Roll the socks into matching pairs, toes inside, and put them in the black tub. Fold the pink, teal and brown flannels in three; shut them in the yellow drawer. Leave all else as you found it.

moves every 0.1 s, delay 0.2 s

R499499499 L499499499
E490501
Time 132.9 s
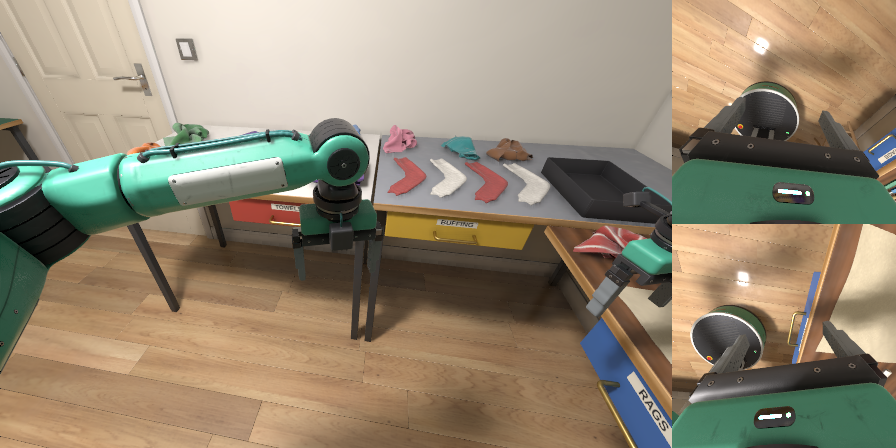C535 R620597328500600500599500516110e653519243 L501590340500600499599500515110e411544318 E491536

E466505
E433509
E401514
E379517
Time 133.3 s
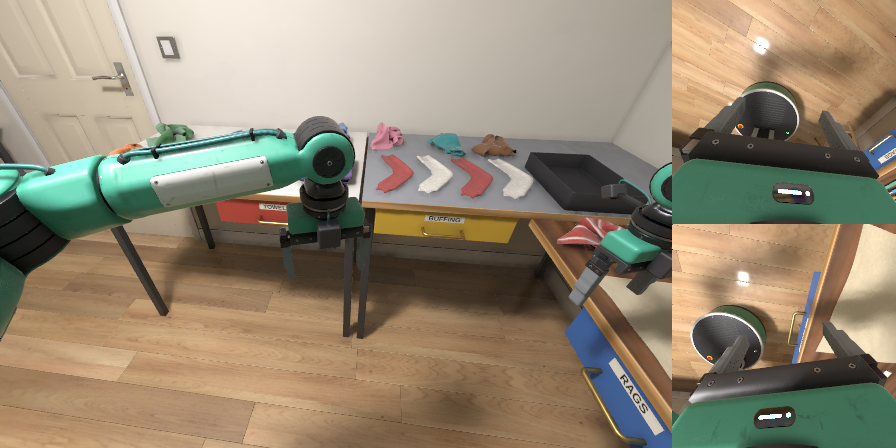C536 R613597337500600500597500523110e651518255 L493590340500600499597500523110e405544311 E487536

E374518
E386516
E413512
hold
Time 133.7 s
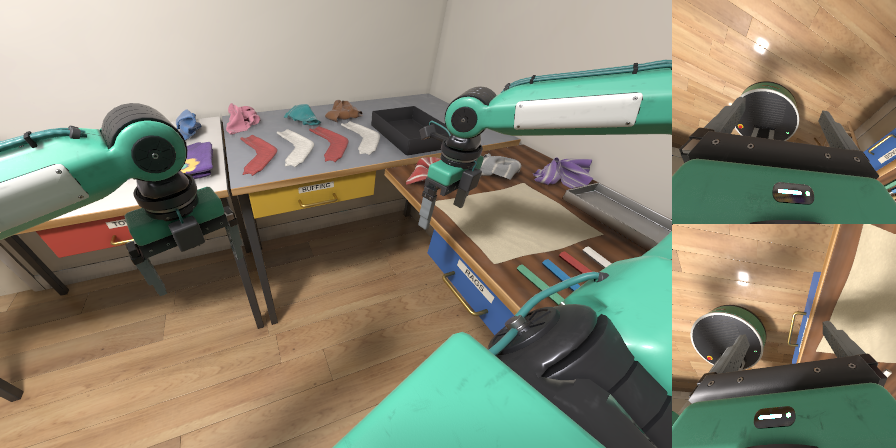C539 R558596374500600500579500561110e627517315 L447589328500600499579500561110e379543265 E462540

hold
hold
hold
hold
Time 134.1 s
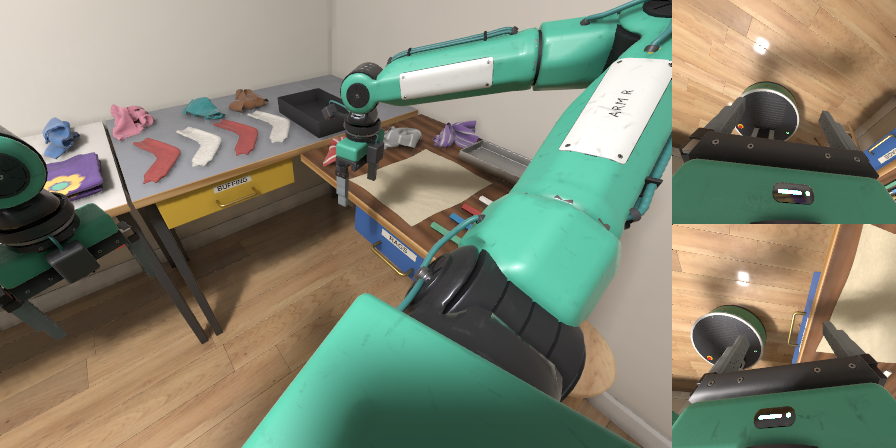C542 R513595385500600500558500582110e596516349 L421588308501600499558500582110e374542228 E445542

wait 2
R501498499
R501494499e499497501 L500495499e500497501
R500489499e499491502 L500489499e500491501
R500483498e499485502 L501483498e500484501
R500478498e499482502 L501478498e501480501
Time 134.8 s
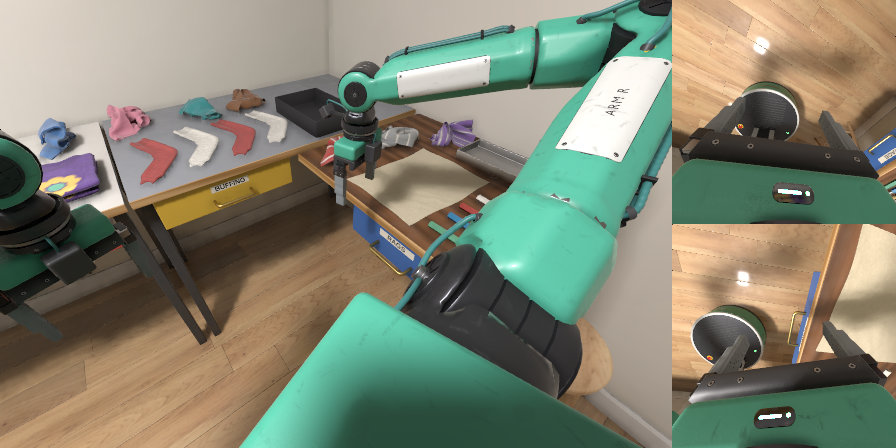C542 R512595385500600499557500582110e595516349 L420588308501600499557500582110e374542227 E445542

R501473499e500480501 L500474499e501478501
R501472499e500479501 L500472499e501477501
R500475499e499479502 L500476499e501478501
R500478499e498480502 L500479499e500479501
